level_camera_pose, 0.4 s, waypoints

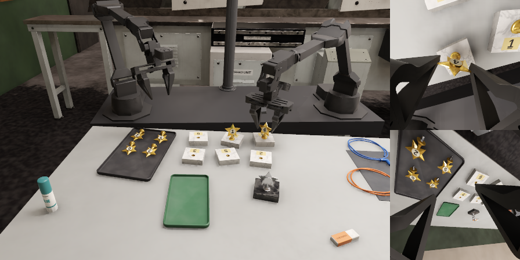R -120 362 900, 22 93 -30, 79 1 61, 64. L 236 460 842, 3 100 1, -76 2 65, 48. Camera 526, 0 49 87, 100 0 0
R470591475522593470579501561064 L559615461503600501424502565048

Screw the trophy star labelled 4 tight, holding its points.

R470591475523593470579501562064 L559615461502600501429501571066
